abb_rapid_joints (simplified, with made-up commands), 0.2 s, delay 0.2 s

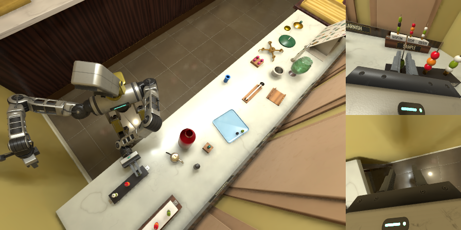R joints 59 122 -36 121 -86 99 78, 236 -529 971, 13 -39 -91, -95 -31 0, 45. L joints 111 -13 -127 100 -148 103 135, 514 -38 897, 98 18 0, 18 -98 0, 14. Torso joints 242. Base. Camera 618 96 1905, -33 18 -92, 41 91 4
T_ROB_R: MoveAbsJ [58.8,121.7,-36.0,121.1,-86.2,99.1,77.6], v10, fine, tool0;
T_ROB_R: g_MoveTo 45.2;
T_ROB_L: MoveAbsJ [111.4,-13.0,-127.3,99.8,-147.7,103.5,134.6], v10, fine, tool0;
T_ROB_L: g_MoveTo 13.9;
Set_torso [242.5];
Set_base [0.0,0.0,0.0];

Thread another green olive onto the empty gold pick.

T_ROB_R: MoveAbsJ [58.9,121.7,-36.0,121.2,-86.2,99.0,77.7], v10, fine, tool0;
T_ROB_L: MoveAbsJ [113.4,-10.9,-119.7,105.5,-141.1,104.6,131.8], v200, fine, tool0;
Set_base [-0.2,0.1,0.0];
